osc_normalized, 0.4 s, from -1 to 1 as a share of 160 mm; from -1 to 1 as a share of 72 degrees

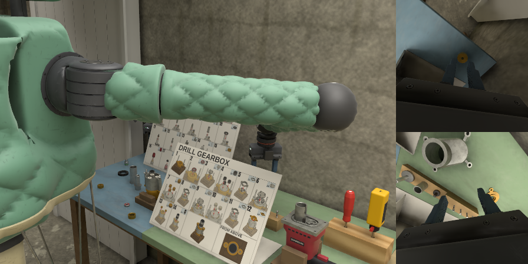R 733 -380 135, 0 1 -100, 68 -74 -1, 65. L 912 313 50, 0 0 -100, 96 28 0, 25. Base. Camera -545 -954 762, 78 53 -32, 57 -82 1

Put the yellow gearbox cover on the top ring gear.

[-0.013, -0.513, -0.287, 0.000, 0.000, 0.000, -0.18, 0.000, -0.002, 0.000, 0.002, 0.000, 0.000, 0.55, 0.000, 0.000, 0.000]
